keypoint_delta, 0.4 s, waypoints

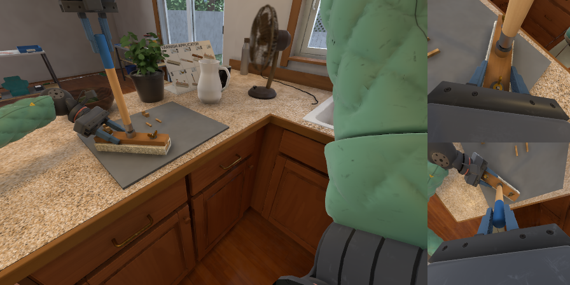R -290 67 527, 0 100 1, 74 -1 67, 24. L -329 348 534, 81 58 -6, -9 1 -100, 48. Base. Camera 408, 0 57 82, 100 -1 0

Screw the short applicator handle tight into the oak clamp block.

R501500501511500529486501464 L500500501501499510499501490 B500500500
